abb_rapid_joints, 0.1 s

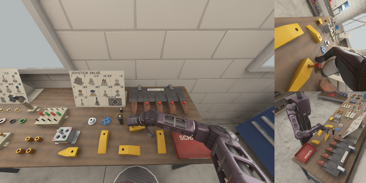R joints 56 23 -89 110 51 -48 -23, 376 110 86, 33 9 -94, -26 97 0, 5, tips 13 27 104, 13 52 105, 5 38 52, -9 36 47, -18 35 43. Torso joints 789. Base. Camera 130 18 652, 68 17 -71, 25 -97 0
MoveAbsJ [56.1,22.7,-88.5,109.7,51.4,-48.4,-23.1], vmax, fine, tool0;
g_MoveTo 4.8;
Set_thumb [12.7,27.3,104.2];
Set_index [13.0,51.8,105.1];
Set_middle [5.3,37.7,52.3];
Set_ring [-8.5,36.5,46.5];
Set_little [-18.1,34.9,42.6];
Set_torso [789.2];
Set_base [0.0,0.0,0.0];

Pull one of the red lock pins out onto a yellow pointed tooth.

MoveAbsJ [55.8,22.5,-88.6,109.6,50.9,-48.3,-22.9], vmax, fine, tool0;
g_MoveTo 0.0;
Set_thumb [13.7,36.9,101.4];
Set_index [14.4,42.3,102.2];
Set_middle [5.3,37.3,52.9];
Set_ring [-8.6,36.7,46.4];
Set_little [-17.6,34.4,43.1];
Set_base [-0.1,0.0,0.0];
